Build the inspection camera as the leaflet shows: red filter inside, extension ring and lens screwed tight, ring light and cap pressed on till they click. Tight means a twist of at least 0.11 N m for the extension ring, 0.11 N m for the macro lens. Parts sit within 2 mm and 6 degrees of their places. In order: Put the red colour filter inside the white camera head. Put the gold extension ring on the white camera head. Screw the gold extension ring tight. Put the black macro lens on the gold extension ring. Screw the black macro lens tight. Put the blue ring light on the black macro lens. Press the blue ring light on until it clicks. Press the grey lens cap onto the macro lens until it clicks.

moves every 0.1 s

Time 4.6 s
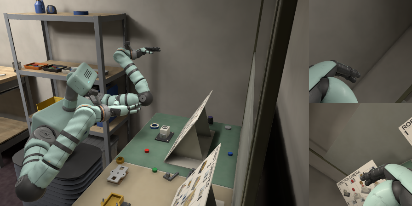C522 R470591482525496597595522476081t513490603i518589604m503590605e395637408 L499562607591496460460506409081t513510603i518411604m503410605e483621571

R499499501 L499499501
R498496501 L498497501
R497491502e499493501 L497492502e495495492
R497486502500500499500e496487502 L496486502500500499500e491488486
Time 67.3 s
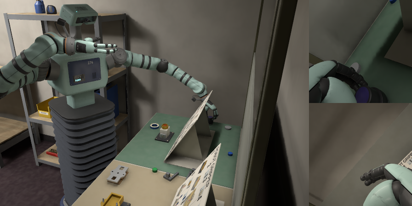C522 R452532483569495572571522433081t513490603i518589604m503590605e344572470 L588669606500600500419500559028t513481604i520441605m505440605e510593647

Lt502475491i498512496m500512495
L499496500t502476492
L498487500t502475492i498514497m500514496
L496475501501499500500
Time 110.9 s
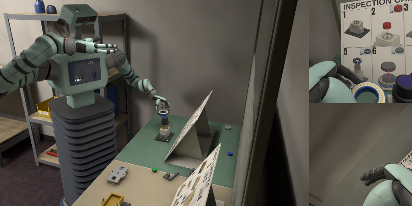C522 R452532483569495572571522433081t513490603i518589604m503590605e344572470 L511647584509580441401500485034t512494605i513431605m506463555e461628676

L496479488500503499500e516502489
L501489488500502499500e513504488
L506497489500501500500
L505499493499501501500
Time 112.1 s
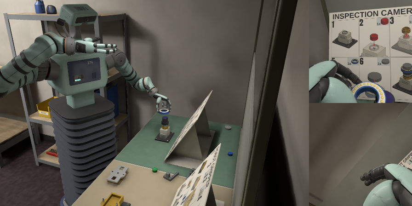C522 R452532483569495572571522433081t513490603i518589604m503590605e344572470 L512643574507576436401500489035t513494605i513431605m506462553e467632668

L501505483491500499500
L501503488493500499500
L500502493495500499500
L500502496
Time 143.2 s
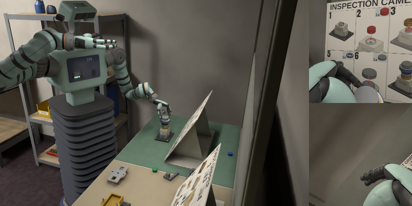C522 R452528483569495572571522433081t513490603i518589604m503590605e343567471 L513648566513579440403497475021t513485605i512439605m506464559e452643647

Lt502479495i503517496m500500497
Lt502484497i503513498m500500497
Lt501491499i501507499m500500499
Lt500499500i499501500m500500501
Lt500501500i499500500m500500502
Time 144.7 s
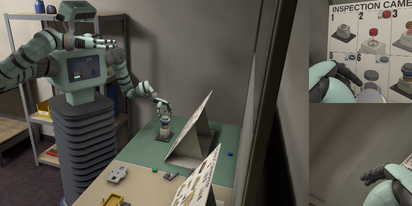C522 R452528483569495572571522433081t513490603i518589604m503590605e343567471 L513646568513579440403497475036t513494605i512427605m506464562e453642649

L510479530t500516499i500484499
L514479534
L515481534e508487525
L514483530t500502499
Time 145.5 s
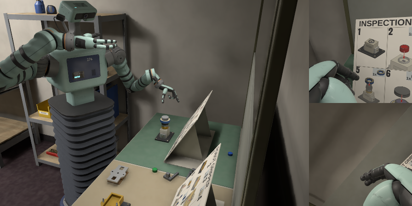C522 R452528483569495572571522433081t513490603i518589604m503590605e343567471 L522633589513579440403497475059t513510603i512413604m506464562e457635664

hold
hold
hold
hold
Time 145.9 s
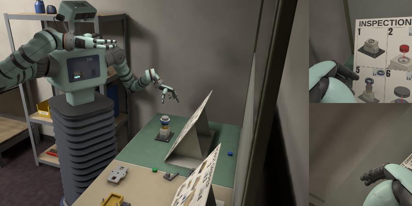C522 R452528483569495572571522433081t513490603i518589604m503590605e343567470 L522634588513579440403497475059t513510603i512413604m506464562e457635663

hold
hold
L500498501
hold
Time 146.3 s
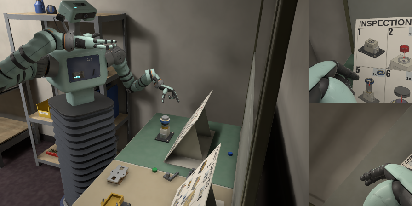C522 R452528483569495572571522433081t513490603i518589604m503590605e343567470 L522633589513579440403497475060t513510603i512413604m506464562e457635663

hold
L499499501
hold
hold
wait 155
done
